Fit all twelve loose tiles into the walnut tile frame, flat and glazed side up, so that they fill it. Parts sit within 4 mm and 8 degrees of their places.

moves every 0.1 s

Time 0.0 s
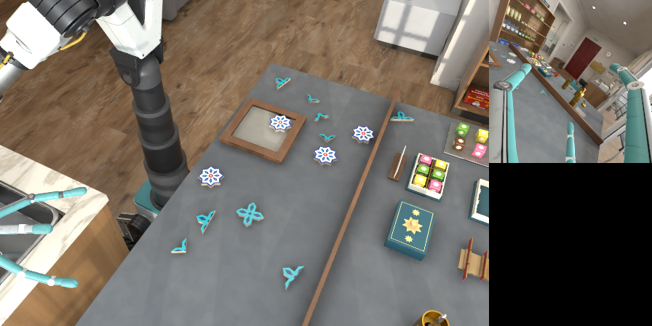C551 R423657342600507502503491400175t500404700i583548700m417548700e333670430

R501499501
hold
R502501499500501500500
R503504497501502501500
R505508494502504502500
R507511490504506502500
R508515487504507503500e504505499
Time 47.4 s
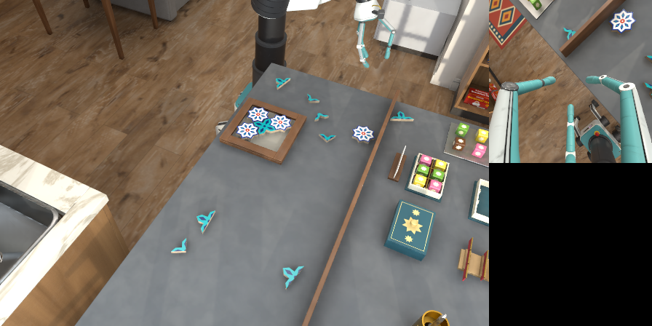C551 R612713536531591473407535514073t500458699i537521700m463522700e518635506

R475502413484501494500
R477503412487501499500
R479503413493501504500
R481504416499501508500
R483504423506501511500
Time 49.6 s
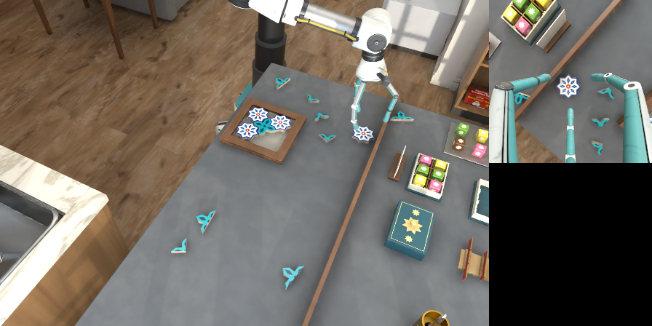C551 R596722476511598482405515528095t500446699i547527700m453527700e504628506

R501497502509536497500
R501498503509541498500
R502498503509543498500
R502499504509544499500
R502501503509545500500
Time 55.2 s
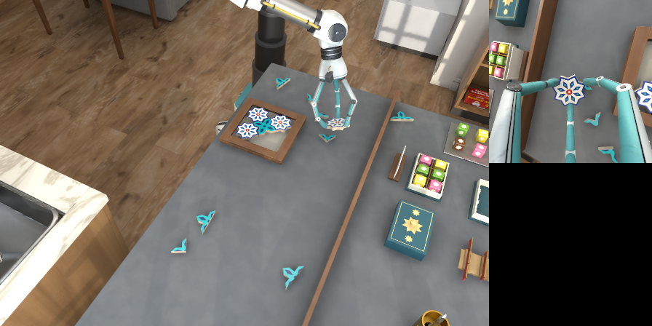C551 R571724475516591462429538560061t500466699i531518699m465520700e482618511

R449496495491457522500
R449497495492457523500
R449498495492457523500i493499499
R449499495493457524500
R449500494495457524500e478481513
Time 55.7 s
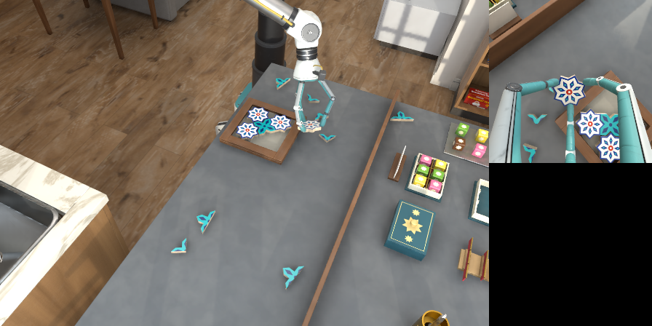C551 R550724472511591460401514505061t500466699i531519699m465520700e471608516

R450500494498457524500
R451501493503458522500
R453502493509459521500
R457503492515462518500
R463503492519466514500
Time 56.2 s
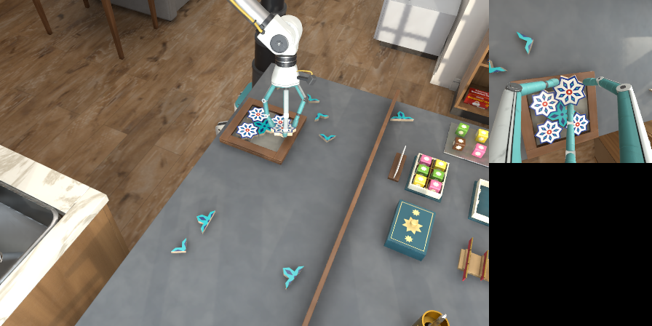C551 R531726470503596473413489451061t500466699i531519699m465520700e465602521

R471504492521471509500
R477505493520477506500
R484507495517483503500
R489509497513488501500
R495509499508493500500
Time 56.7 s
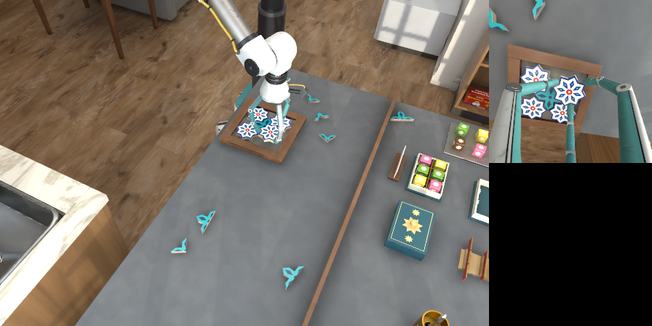C551 R523729469500600498430499428061t500466699i531519699m465520700e467604519

R497509501
R499507502
R500504502
hold
hold
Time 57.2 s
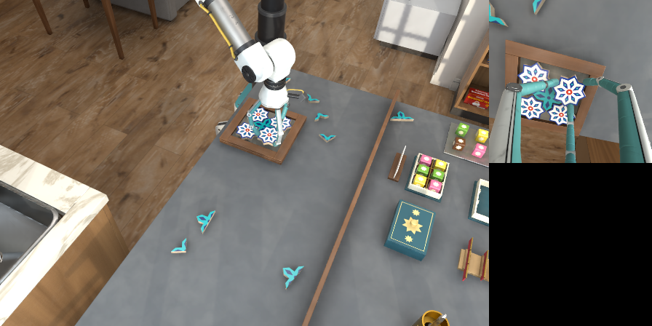C551 R523732469500600500432500427061t500466699i531519699m465520700e468606518

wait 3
R501499502500498500500
R502499502500496500500
R503500502500495501500
R503501502t500503500i493499499m511495498
R503504502500497500500
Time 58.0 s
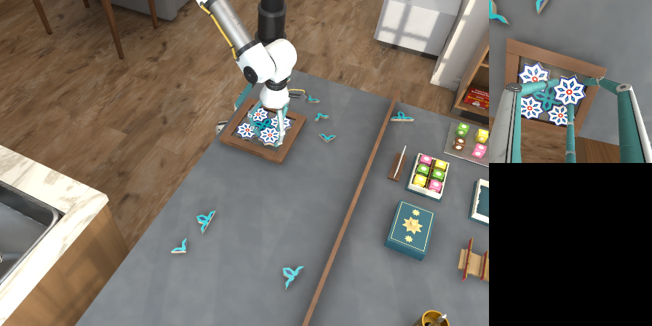C551 R523733469500600500435500424061t500466699i531519699m465520700e469606518

R501506502
R500506502
R500506501
hold
hold
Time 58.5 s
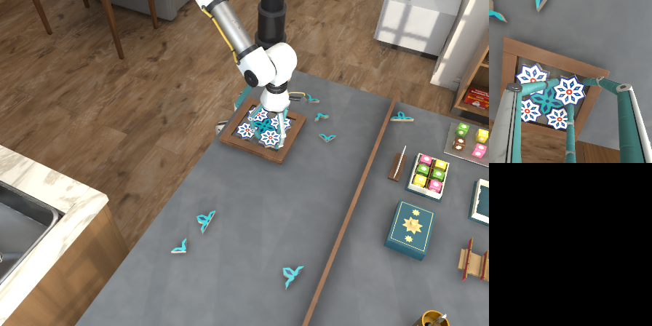C551 R524736469500600500436500423061t500465699i531519699m465520700e470608517

R500499502
hold
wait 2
Rt500503499i495499499m509497498
R500497502t500501500i498500500m503499500
R500494502t500499500i501500500m499500500
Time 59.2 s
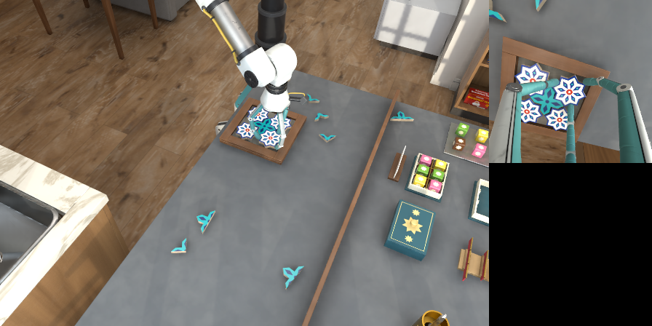C551 R524736469500600500436500423062t500466699i531519699m465521700e470608517

R500491501t500498500i501501500m499500500
R500487501t500497500i502501500m499501500
R500482502499500500500t500493500i505503500m495503500
R504472504496500500500m497502500
R509462507491500499500t500496500m499500500e486485510
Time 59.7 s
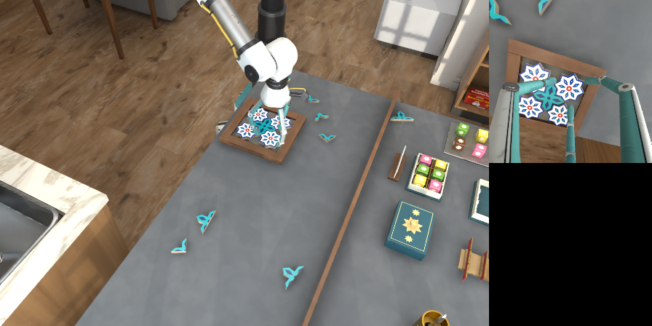C551 R524731469500600499436499423072t500459699i536521699m461523700e468605518

R519459511485500498500m502499500e483481513
R529462516479500496500i501500500e485483512
R543468520475500493500
R556473523474499490500
R569477526477498487500
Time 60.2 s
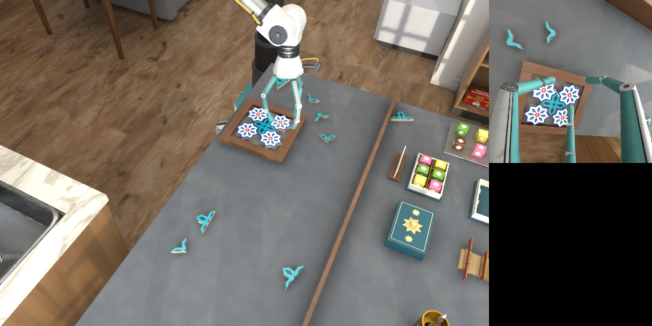C551 R537717473505596472436482426073t500458699i537522699m463522700e463599522

R578480528482498485500
R584484528489498485500
R587488528494498486500
R588493527497498487500
R588496527498497488500
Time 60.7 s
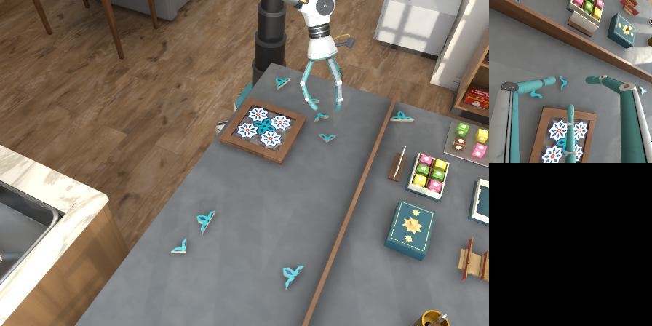C551 R570711482524587457434482427073t500458699i537522699m463522700e473609515

R587498527499497488500
R587500528500497489500
R587501527502498491500
R587502527505498494500
R583502523510499500500e570535492
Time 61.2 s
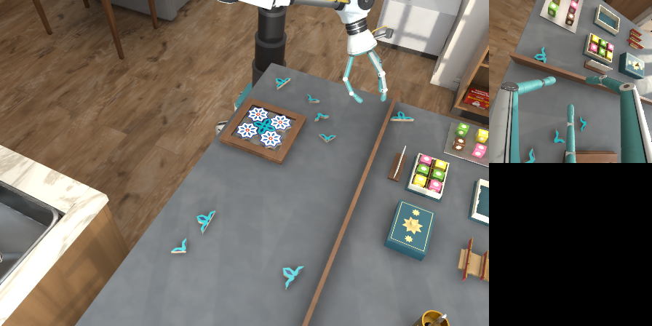C551 R607711491536584459435492425073t500458699i537522699m463522700e495627508

R576503521514499506500
R565503517517500512500
R554504514517500515500
R539507511515499514500
R526508509512499512500
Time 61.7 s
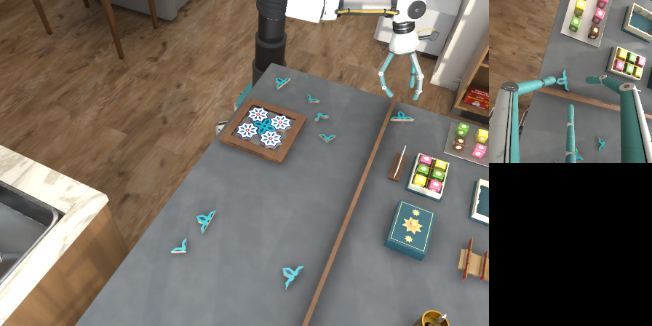C551 R631715498524595478436499424073t500458699i537521699m463522700e525637507

R514507506
hold
hold
hold
R500498501500500500500
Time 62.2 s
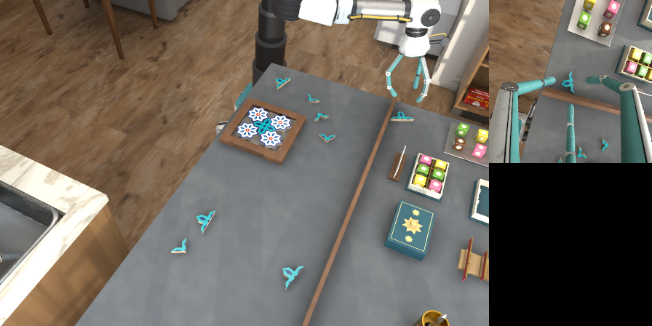C551 R635717499518597485436500423073t500458699i537521699m463522700e533638509

hold
hold
hold
R499499502t500511504i494497504m505497504
Rt500547506i481493510m516490509
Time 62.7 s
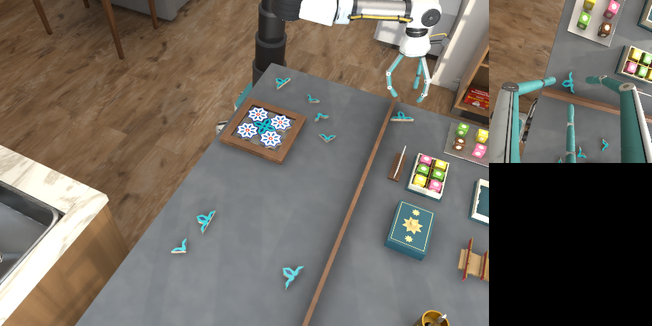C551 R635717499518597485436500423070t500460701i536521701m464521701e533638509

Rt500580496i472489511m529482511
Rt500596474i467487507m530482508
Rt500567472m520488503
Rt500537477m508495500
Rt500508493i497499500m503498500
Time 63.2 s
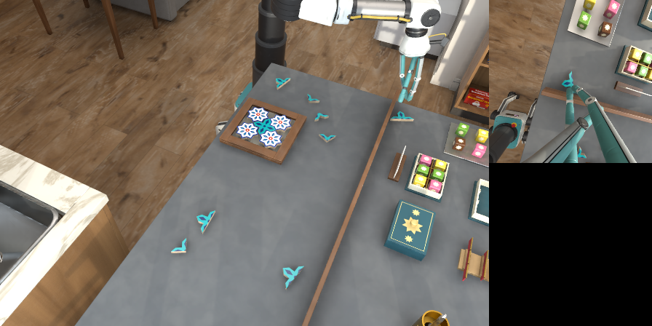C551 R635717499518597485436500423046t500574677i501508713m494501713e533638509

Rt500491506i490493494m512495494
Rt500464520i501497480m504500480
Rt500443523i509498454m496506455
Rt500440515i516503444m483514445
Rt500466505i515503459m483514465
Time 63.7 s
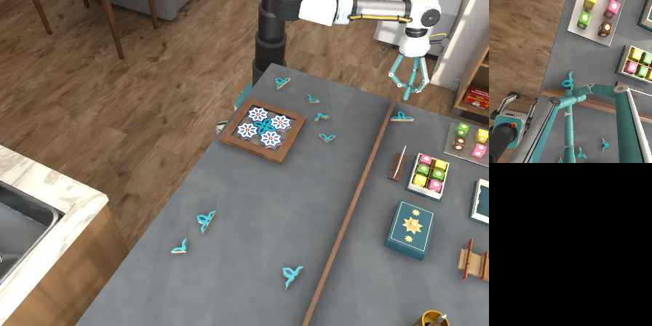C551 R635717499518597485436500423019t500531693i509504670m495496668e533638509

Rt500476506i504504478m493510484
Rt500490501i503501493m496505495
Rt500494500m498502494
R500498502500501500500
R500497502499504501500
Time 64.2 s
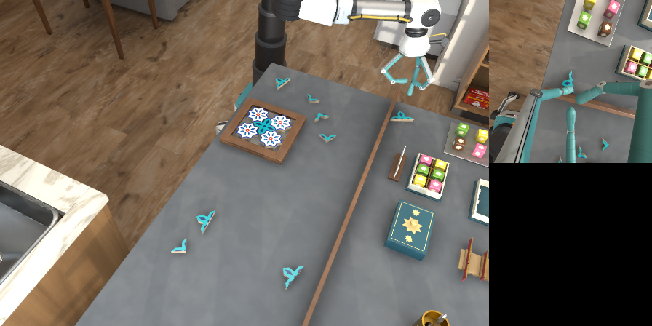C551 R635717499518597485436500423008t500500700i513508646m487508646e533638509

R501496503499508502500
R502496505498517504500
R503496507497526506500
R505497509494536507500
R506497510491543508500
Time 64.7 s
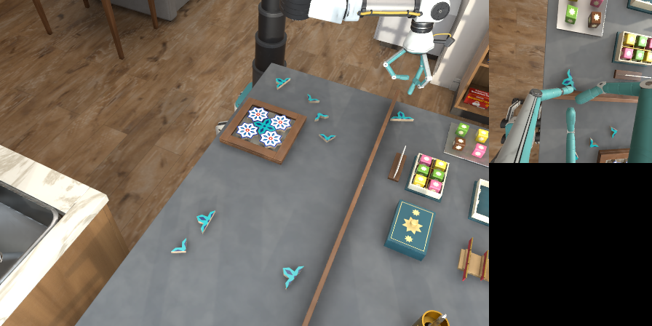C551 R635716500508598479419494442008t500500700i513508646m487508646e541639510

R507498511488547507500
R506500511485548506500
R506505512482548504500
R506510511480547503500
R505518511479542502500
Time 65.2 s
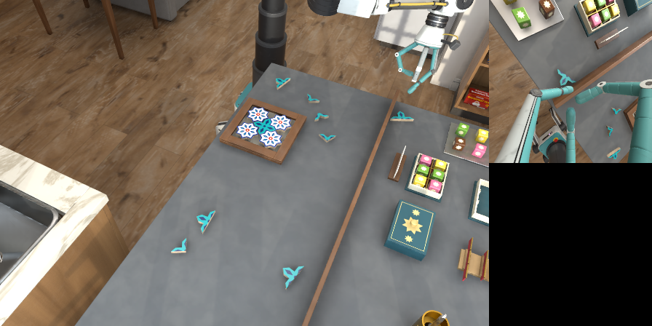C551 R636717503481592465402482505008t500500700i513508646m487508646e561641519

R504525510480537501500e544508533
R503535508484527500500
R501541505488519499500
R500537503
R499527502496505499500
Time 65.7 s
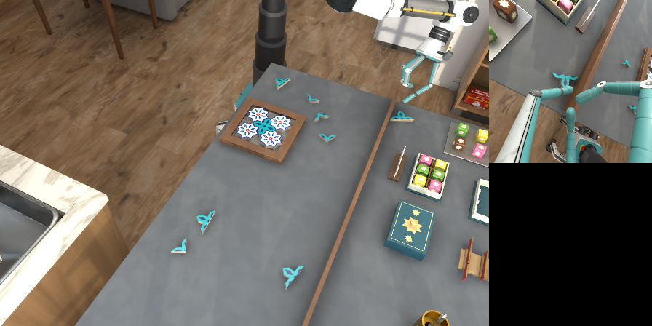C551 R636730505465583457411485544008t500500700i513508646m487508646e575646530

R499515501
R500507501
hold
hold
hold
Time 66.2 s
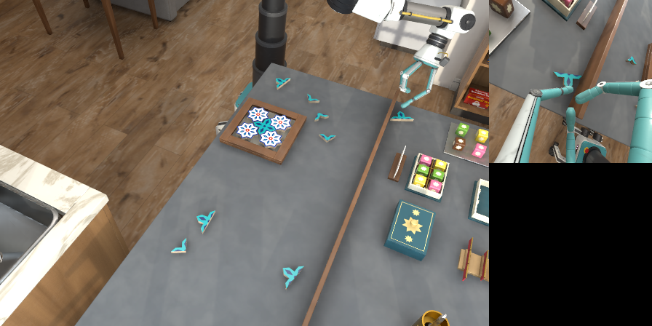C551 R637735505465583456412487545008t500500700i513508646m487508646e576648532

R499499502
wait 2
R498498505
R497499508
R497501508
R497505505
R498509503
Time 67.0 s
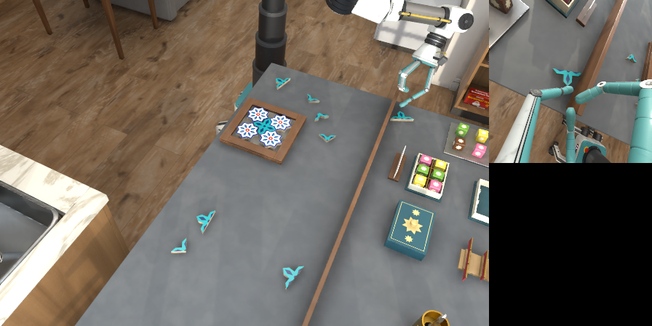C551 R636736506465583456412487545008t500500700i513508646m487508646e576648532

R499512502
R499512502
R500510501
R501506498
R502502494
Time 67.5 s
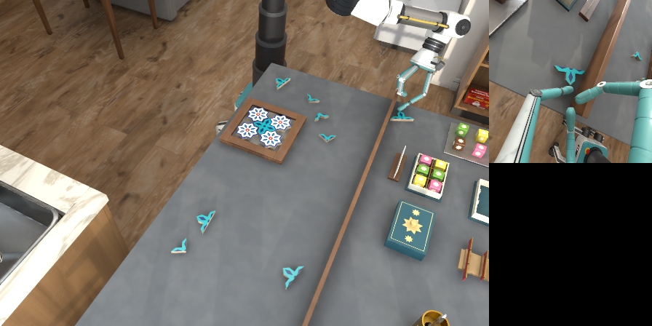C551 R636740506465583456412486545008t500500700i513508646m487508646e576650534

R503500488
R505498483
R506498479
R507498477
R506498476
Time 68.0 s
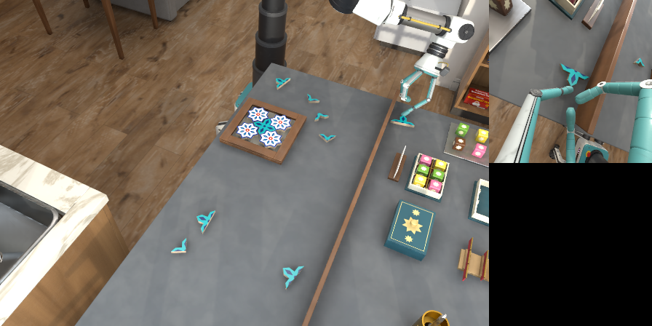C551 R638741499465583456412486545008t500500700i513508646m487508646e579649535

R506498476
R506498477
R506498477
R505498481
R504498486
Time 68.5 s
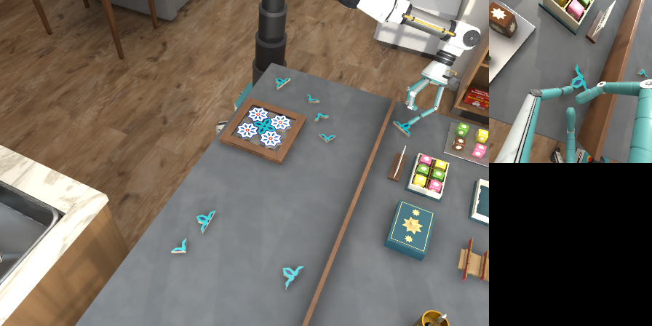C551 R641741490465583457412486545008t500500700i513508646m487508646e584647539

R501497493
R499495500
R498489503
R498484503
R498481503
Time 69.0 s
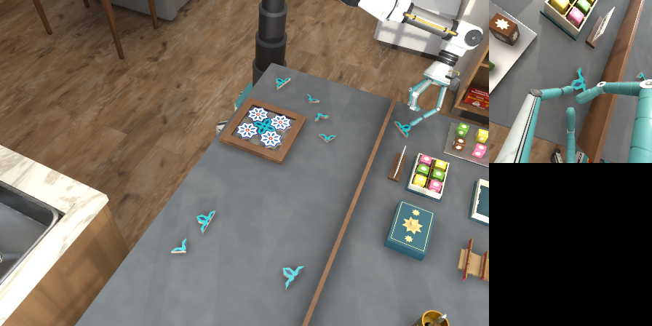C551 R641738488465583456412487545008t500500700i513508646m487508646e584646539

R499482502
R499487502
R499492502
hold
hold
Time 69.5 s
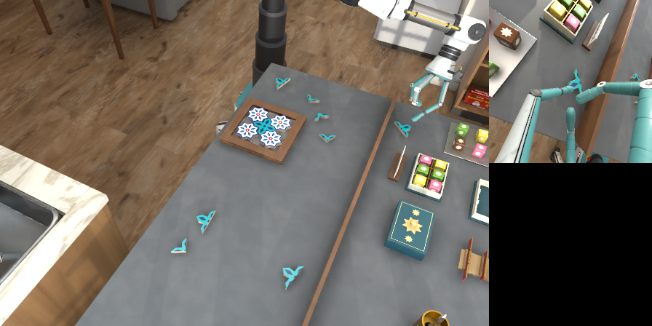C551 R641734488465583456412487545008t500500700i513508646m487508646e582644536

hold
R498494501501498501500
R498491501502495501500
R496489500505490503500
R495490498507485504500
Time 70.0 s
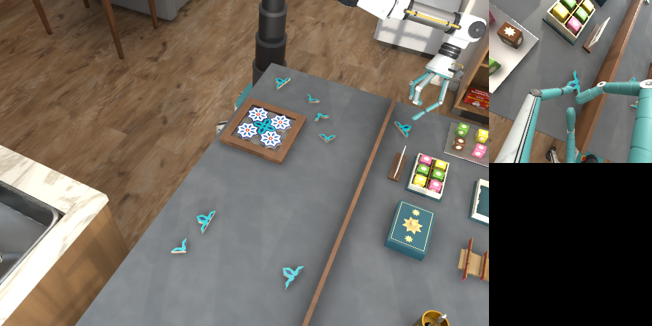C551 R641732488466584457409484539008t500500700i513508646m487508646e581643534

R493491497511479507500
R492492495514473509500
R491493494517467511500
R490494493518462512500
R490495492519459512500
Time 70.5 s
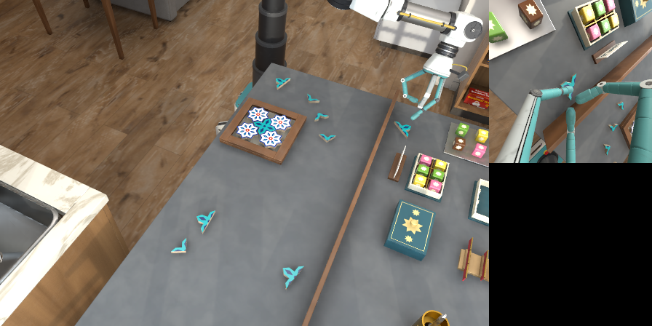C551 R638730486472588462406468495008t500500700i513508646m487508646e573642527

R490495492519458512500
R490496492519457512500
R490497492519457511500
R490498491519456510500
R490499492518456509500
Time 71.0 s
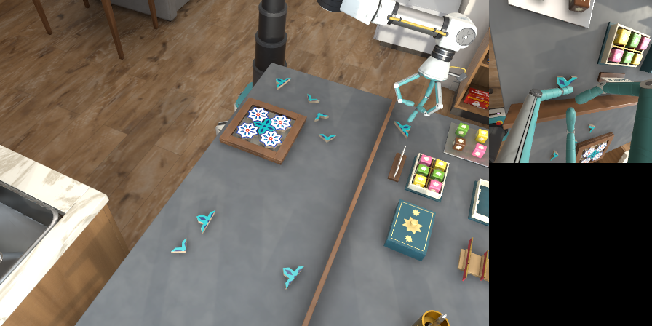C551 R635730482478593471432464436008t500500700i513508646m487508646e565640521

R490499492517457508500
R490500493516460507500
R492500494514465506500
R494501495512472505500
R495502497509479504500
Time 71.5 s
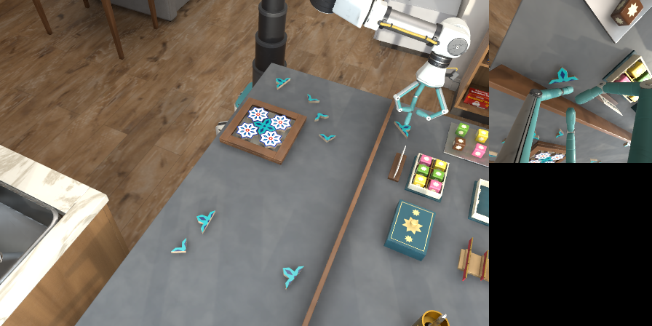C551 R632731480482596481475477406008t500500700i513508646m487508646e561639518

R497503498506486503500
R498506500504492501500
R498507501
R499507501
R499505501
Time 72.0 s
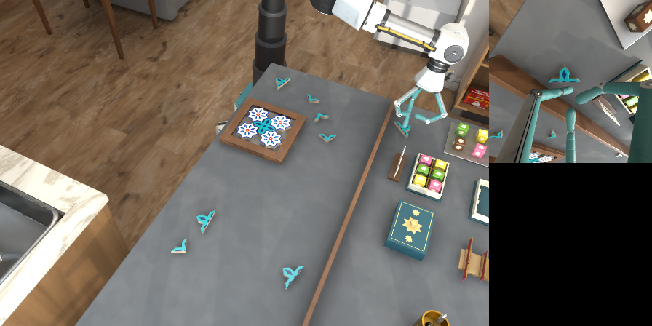C551 R631734479482597484484481403008t500500700i513508646m487508646e561640519

hold
R499500502
hold
hold
R495498502
R492498502
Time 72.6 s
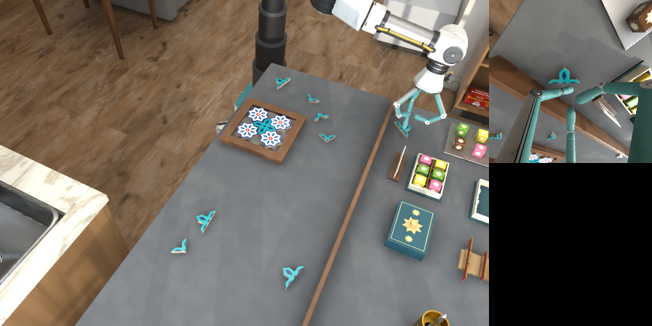C551 R631735480482597484484481403008t500500700i513508646m487508646e561640519

R492501502
R495504502
R498509502
R499512502500500501500
R499512502
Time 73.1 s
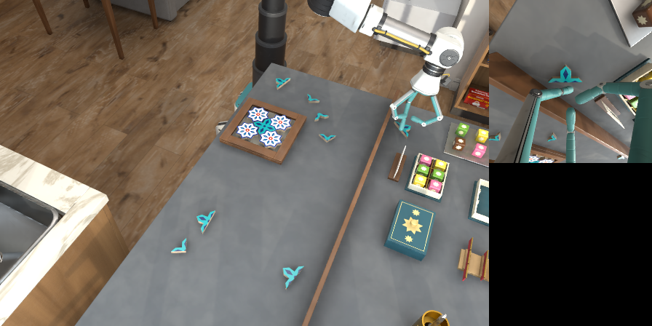C551 R629737480482597484484481403008t500500700i513508646m487508646e560642519

R500510502
R504506501
R509502502
R513500502
R513498502
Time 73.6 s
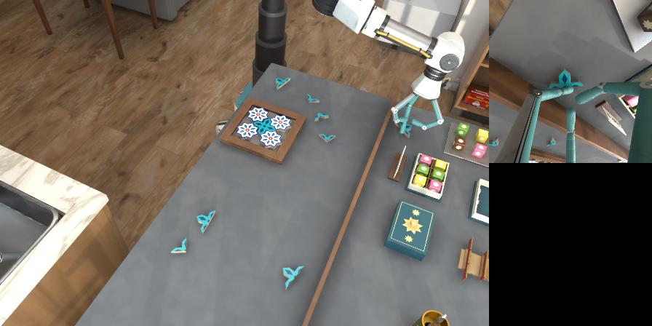C551 R632740480481597484484481403008t500500700i513508646m487508646e564643522

R508497502
R502494502
R499489502
R497484501
R498481501
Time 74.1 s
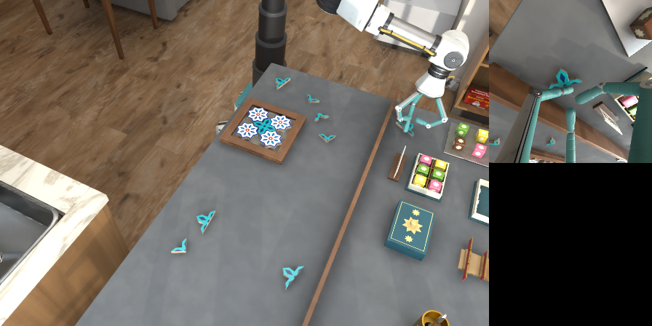C551 R634738480481597484485481403008t500500700i513508646m487508646e566642522

R498482501
R499487502
hold
R499496502
hold
